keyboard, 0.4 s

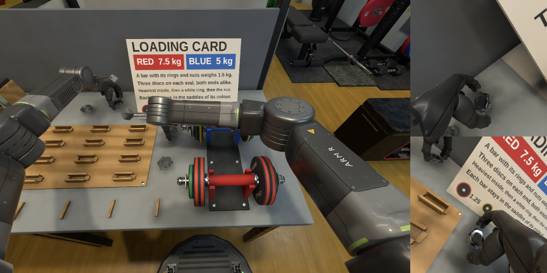R -134 501 425, 0 100 0, -2 0 100, 67, tips 15 6 124, 24 88 126, 6 88 125, -10 40 66, -21 39 60. L -401 500 592, 0 100 0, 4 1 -100, 69, tips 15 -5 124, 24 -89 126, 6 -89 125, -10 -40 66, -21 -39 59. Base. Head -2 47. Camera 1324, 0 79 61, 100 0 0

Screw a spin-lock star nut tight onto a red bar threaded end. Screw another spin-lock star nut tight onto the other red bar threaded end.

R> f4 x17 thumb 0 5 0 index 0 -7 0 middle 0 -6 0 L> f3 x11 thumb 0 -1 0 index 0 2 0 middle 0 7 0
